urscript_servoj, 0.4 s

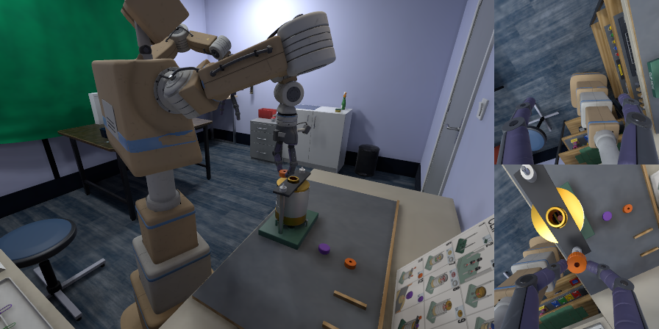R joints 133 60 -128 134 -76 14 -100, 281 -364 274, 0 0 -100, -19 -98 0, 26, tips 0 -21 146, 0 21 146. L joints 129 10 -120 90 -68 38 -102, 410 148 353, 0 0 -100, 0 -100 0, 126, tips 0 75 146, 0 -74 147. Torso joints 604. Base. Camera -229 -866 590, 55 74 -38, 81 -59 0
servoj([2.3217, 1.0473, -2.2333, 2.3358, -1.3331, 0.2530, -1.7464]) # right
rq_move(203) # right
set_thumb([0.000, -0.021, 0.146]) # right
set_index([0.000, 0.021, 0.146]) # right
servoj([2.2437, 0.1696, -2.0892, 1.5689, -1.1862, 0.6556, -1.7880]) # left
rq_move(0) # left
set_thumb([0.000, 0.075, 0.146]) # left
set_index([0.000, -0.074, 0.147]) # left
set_torso([0.604])
set_base([0.000, 0.000, 0.0000])

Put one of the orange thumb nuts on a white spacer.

servoj([2.2266, 1.0525, -2.2558, 2.3337, -1.2861, 0.1505, -1.7586]) # right
rq_move(233) # right
set_thumb([0.000, -0.009, 0.142]) # right
set_index([0.000, 0.004, 0.140]) # right
set_base([0.000, 0.000, 0.0001])
